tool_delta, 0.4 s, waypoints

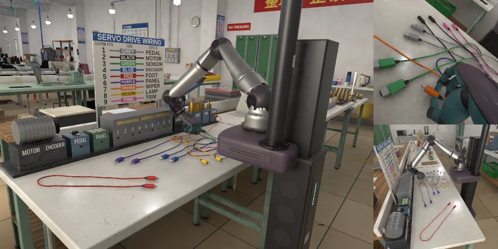R 47 393 1317, 8 98 17, 91 0 -41, 3, tips 18 34 106, 19 58 107, 6 45 62, -10 43 56, -22 42 51. Base. Camera 403, 1 25 97, 100 -4 0

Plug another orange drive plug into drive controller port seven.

R497501512499498502502t500498500i500502500m500499501r500500500l501499501 B500500500
